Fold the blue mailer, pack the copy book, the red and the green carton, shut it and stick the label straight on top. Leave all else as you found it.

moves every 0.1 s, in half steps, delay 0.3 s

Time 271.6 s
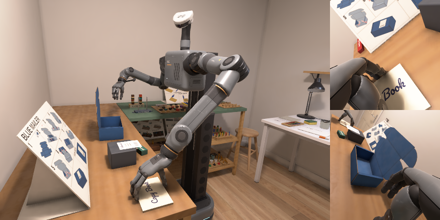C515 R413570599496598482469482407050t517514623i527580625m506580624r487540567e498547666 L489610393499600500592501540096t517512622i529396624m506394624r482397621e569504439

L515506520500492500500
L526506537500484500500
L528506542500474500500
L526506537500464500500t504490503
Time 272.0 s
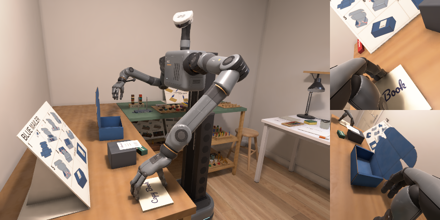C515 R413570599496598482469482407050t517514623i527580625m506580624r487540567e498546666 L489609393499600500592501540096t516512622i529399625m506397625r483399621e569504439

L520506527500460500500t502491503i500505501
L517506522500460502500
L515506522500458502500
L515508522498458502500
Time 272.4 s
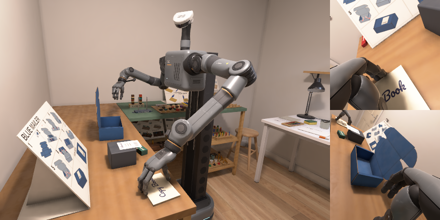C515 R413570599496598482469482407050t517514623i527580625m506580624r487540567e498547666 L494609401500600500583500556096t515511622i528400625m506397625r483399622e581510444

L515508522498460502500
L516508524500460500500
L515508522500458500500e508530515
L515508522498458500500e506532515
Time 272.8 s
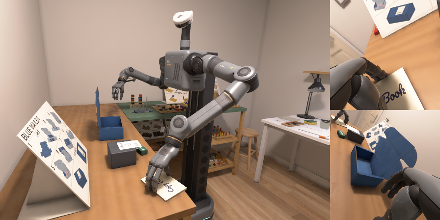C515 R413570599496598482469482407050t517514623i527580625m506580624r487540567e498546666 L497609405500600500563500578091t513509623i528403626m506398625r483399622e587516449

L515508522498460500500e504534516
L516510524500460500500e502538516
L515510522500458500500e498538514
L516508524498458500500
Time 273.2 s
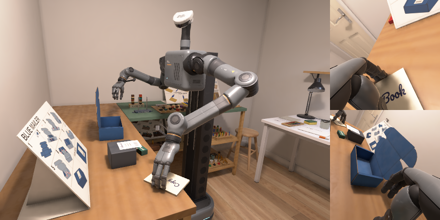C515 R413570599496598482469482407050t517514623i527580625m506580624r487540567e498546666 L500609409500600500538500592090t513508623i528404626m506398625r483399622e589521452

L514510524498460500500
L513510522500462500500
L508510515500474500500
hold
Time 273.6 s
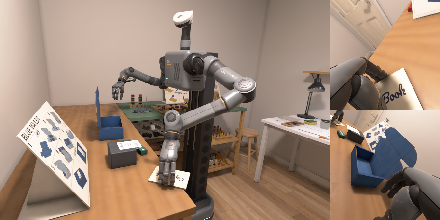C515 R413570599496598482469482407050t517514623i527580625m506580624r487540567e498546666 L503609414500600500510500600090t513508623i528404626m506398625r483399622e589528454

hold
hold
L489508496
L481508493
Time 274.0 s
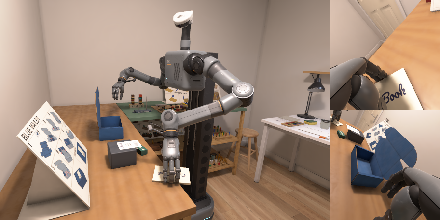C515 R413570599496598482469482407050t517514623i527580625m506580624r487540567e498546666 L504609417500600500492500600090t513508623i528404626m506398625r483399622e588532456

L483508494i500500499m500501500
Lt504494502
Li500498499
Li500498499
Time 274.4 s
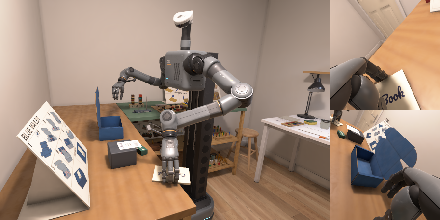C515 R413570599496598482469482407050t517514623i527580625m506580624r487540567e498546666 L503609416500600500492500600089t513508623i528406627m506398625r483399622e586534456

L498506498i501495498r500499500
L498488498t504499501i501493498m500497500r500496499
L498470500t504507497i501488496m500491497r499491497e505484493
L498474500t502515494i502484494m500488496r499489496
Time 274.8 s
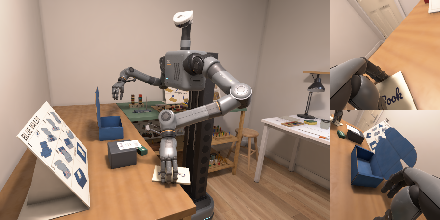C515 R413570599496598482469482407050t517514623i527580625m506580624r487540567e498546666 L502609416500600501492499600088t513507623i528407627m506399625r483399622e586534456

L500488500m500490496r499491497
Li501487494
Lt500502499i501489495r500498499
Li501490495m500499500
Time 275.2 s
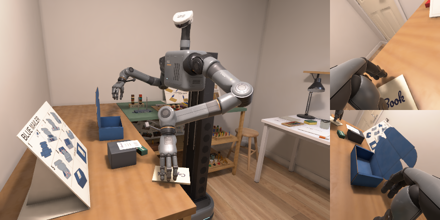C515 R412570599496598482468482407050t517514623i527580625m506580624r487540567e498547666 L501605415500600500492500600096t517512621i529399625m506391622r482391619e586532455

Li501493496
L508496501496514501500t500494503i499510504m500505503r501506504
L523492505488538504500t500489505i498517504m500511504r501512504
L533488507485554506500t500488505i498516503m500512504r501512503
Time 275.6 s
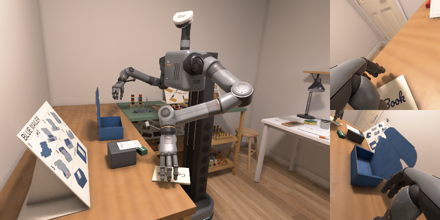C515 R413570599496598482469482407050t517514623i527580625m506580624r487540567e498547666 L502604416500600500491500600096t517520618i530389621m506386620r481386617e587532455

L536488509485560508500t500490503m500511502r501511501e561414513
L534488509485562508500t500491501i499508499m500510500r501511500
L532490511485562506500t500490500i499511500m500512500r501512500
L532490510483562509500t500489500i499512500m500512500r501512500
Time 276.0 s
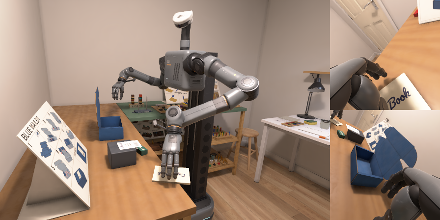C515 R412570599496598482469482407050t517514623i527580625m506580624r487540567e498547666 L506603416497600493515507599095t517511622i528404625m506395624r482397621e595523456

L535492507483562511500t500489500i499513500m500512500r501512500
L541494502486560514500t500488500i500505500m500512500r501512500
L544498500486558518500t500489500i500505500m500511500r500505500
L546504497489556522500t500491500m500505500r500505500
